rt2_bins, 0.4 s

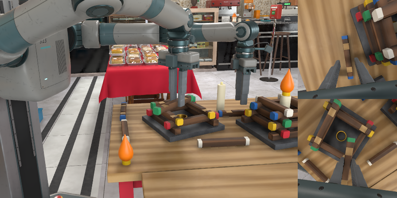R 588 -22 917, -1 0 -100, 89 -45 -1, 21. L 797 208 867, 0 0 -100, 31 -95 0, 46. Base. Camera 746 -917 1213, -26 92 -30, 96 27 -2

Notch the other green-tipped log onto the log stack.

0 157 159 116 127 129 70 254 128 129 128 128 128 128 163 128 128 128
